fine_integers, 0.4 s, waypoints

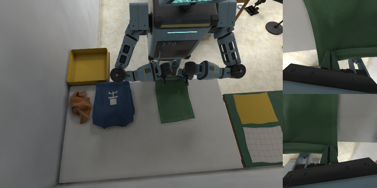R 223 -93 131, -17 -4 -99, 30 -95 -1, 4. L 223 86 132, -16 6 -98, -34 -94 0, 3. Base. Camera 712 -270 1114, -35 2 -94, 5 100 1
22296,-9308,13129,30762,4686,-2685,379,22257,8552,13202,-30548,5401,2694,337,0,0,0

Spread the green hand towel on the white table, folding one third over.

24763,-8936,12981,31026,5220,-761,0,24168,8930,13053,-30929,4958,717,366,0,-12,0
